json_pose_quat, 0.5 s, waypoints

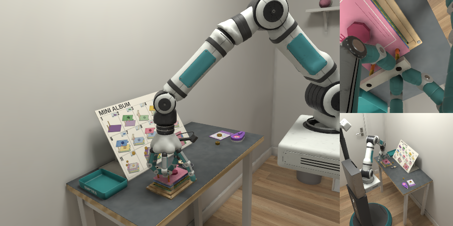R 486 364 875, 2 6 -100, 9 99 6, 15, tips 0 -15 133, 89 -29 145, 9 13 133, -9 13 132, -89 -29 145. Base. Camera -28 1002 1339, 58 -76 -29, -81 -58 -7
{"arm": {"position": [0.486, 0.364, 0.875], "rotation": [0.007, 0.044, 0.999, 0.030], "gripper": 0.015, "thumb": [0.000, -0.015, 0.133], "index": [0.089, -0.029, 0.145], "middle": [0.009, 0.013, 0.133], "ring": [-0.009, 0.013, 0.132], "little": [-0.089, -0.029, 0.145]}, "base": [0.000, 0.000, 0.000]}

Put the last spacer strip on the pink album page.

{"arm": {"position": [0.487, 0.363, 0.864], "gripper": 0.000, "thumb": [0.000, -0.010, 0.130], "middle": [0.010, 0.007, 0.129], "ring": [-0.010, 0.008, 0.129], "little": [-0.089, -0.029, 0.146]}}
